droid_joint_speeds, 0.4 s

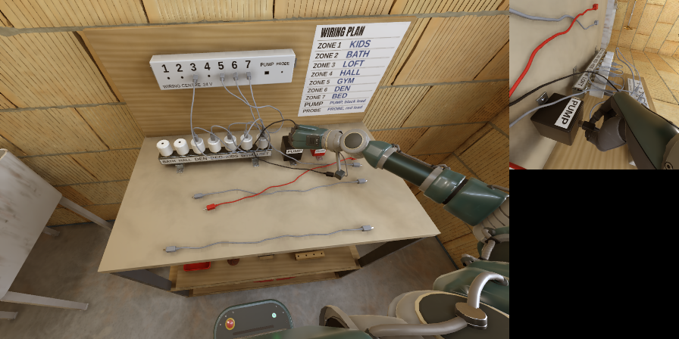R joints 43 68 -58 99 116 -17 -118, 619 -237 106, 87 1 -49, 1 100 4, 3, tips 16 33 124, 16 58 126, 7 44 65, -10 43 58, -22 41 53. Torso joints 749. Base. Head -9 52. Camera 127 -16 583, 61 -9 -79, -15 -99 0

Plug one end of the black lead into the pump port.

[-0.02, -0.01, 0.02, -0.02, 0.02, -0.01, -0.04, 1.00, 0.000, 0.008, -0.004, 0.001, -0.011, -0.003, 0.000, 0.000, 0.000, -0.002, 0.000, -0.004, 0.000, 0.000, 0.000, 0.000, 0.000, 0.000, 0.000, 0.00, 0.00]
